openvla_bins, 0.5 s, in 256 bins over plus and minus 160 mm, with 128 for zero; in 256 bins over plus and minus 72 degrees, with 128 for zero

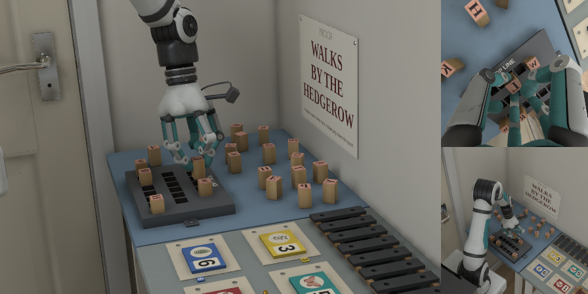R -51 28 1387, 14 98 13, -96 16 -21, 16, tips 0 -23 147, 26 -9 108, 7 10 147, -7 10 146, -26 -8 108. Camera 559, -6 -94 -34

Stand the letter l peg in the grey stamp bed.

129 144 134 128 128 128 2 128 128 128 128 128 128 128 128 128 128 128 128 128 128 128
